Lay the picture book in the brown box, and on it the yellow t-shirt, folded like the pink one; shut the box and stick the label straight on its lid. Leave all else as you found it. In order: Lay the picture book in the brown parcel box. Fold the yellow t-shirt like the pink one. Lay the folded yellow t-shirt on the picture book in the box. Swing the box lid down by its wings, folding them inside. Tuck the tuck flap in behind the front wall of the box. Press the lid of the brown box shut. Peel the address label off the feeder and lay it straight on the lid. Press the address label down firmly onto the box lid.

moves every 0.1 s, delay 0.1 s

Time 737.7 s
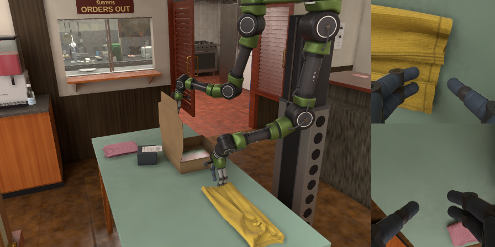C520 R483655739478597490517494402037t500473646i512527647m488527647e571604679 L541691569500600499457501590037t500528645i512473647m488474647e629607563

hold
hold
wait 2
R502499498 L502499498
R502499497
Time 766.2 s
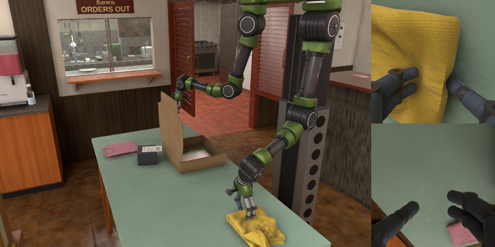C520 R484655738478597490517494402037t500473646i512527647m488527647e571603679 L564696513508598482460519590033t500524645i512474647m488473646e629606557

L503501497498500499500t500496501i500505500m500504501
L503501497498500499500t500496501i500505500m500504501
L503500497497500499500t500495500i500505500m500504500
L503500497497500499500t500494500i500506500m500505500
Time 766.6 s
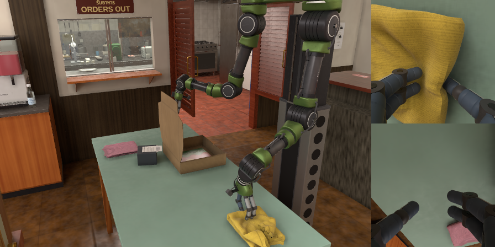C520 R484655738478597490517494402037t500473646i512527647m488527647e571603679 L564696511509597479460523589024t500519646i512478647m488477647e629606557

L503500496497500499500t500494500i500506500m500505500
L502500496498500499500t500494500i500506500m500505500
L502500496498500499500t500493499i500506499m500505500
L502500497498500499500t500493499i500506499m500505500
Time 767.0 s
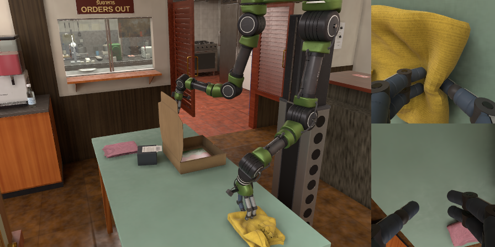C520 R484655739478597490517494402037t500473646i512527647m488527647e571603679 L565695510511596476461526588012t500512646i512484647m488483647e630606557

L502500497498500499500t500493499i500506499m500505500
L502500497498500499500t500494500i500506500m500506500
Lt500499500m500506500
Lt500500499i500507499m500507499
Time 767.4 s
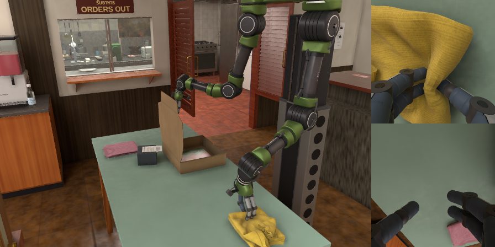C520 R484655739478597490517494402037t500473646i512527647m488527647e571603679 L565695509512596474461529587007t500511647i512486648m488487648e630606557

Li500508499m500508499
Li500508499m500508499
Li500503499
Lm500508499
Lt500489496i500510496m500509496
Lt500479490i500519492m500517492
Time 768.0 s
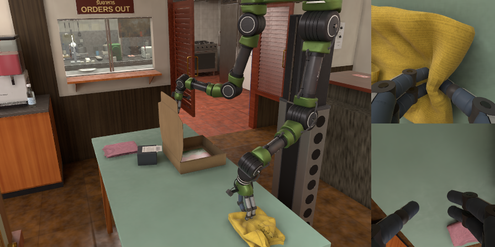C520 R484655738478597490517494402037t500473646i512527647m488527647e571603679 L565695509512596474461529587005t500512646i512488648m488491648e630606557

Lt500471483i500526488m500524487
Lt500473483i500525487m500523487
hold
Lt500475485
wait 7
L502497500
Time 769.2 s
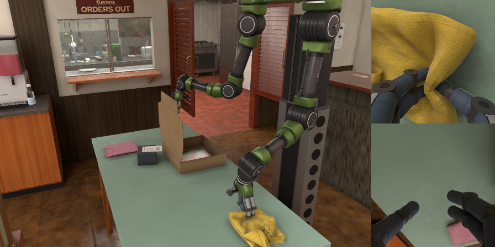C520 R484655738478597490517494402037t500473646i512527647m488527647e571603679 L565695509512596473461529587000t500508644i512490647m488492647e630606557

L502491500501501500500
L502485500
L501479499
L501474499502500501500
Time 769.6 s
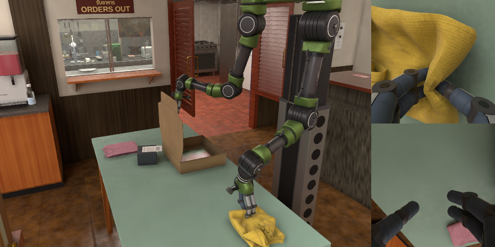C520 R484655738478597490517494402037t500473646i512527647m488527647e571603679 L565691509512596474462528588000t500508644i512490647m488493647e631606558

L502471499
L502469499502500501500
L501469499
L501469500502500501500
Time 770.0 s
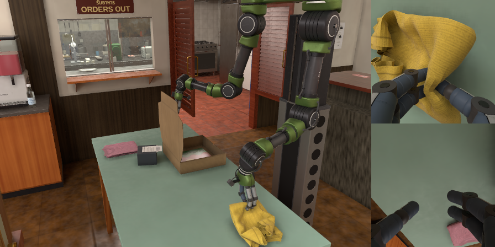C520 R484655738478597490517494402037t500473646i512527647m488527647e571603679 L565679509510597476461526588000t500508644i512490647m488493647e633606560

L501469501503500501500
L501469502503500502500
L500469503503500502500
L499470506503500503500
